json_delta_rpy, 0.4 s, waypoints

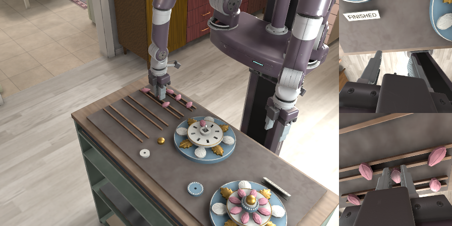R 368 -255 905, -1 0 -100, -5 -100 0, 22. L 316 284 1034, 0 0 -100, -27 -96 0, 54. Base. Camera 1132 648 1834, -51 -56 -66, -74 67 0

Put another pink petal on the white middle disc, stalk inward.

{"right": {"position": {"x": 0.5, "y": -0.3, "z": 4.2}, "grip": 0.19}, "base": {"forward": -0.2, "left": 0.1, "turn_left": 0.0}}
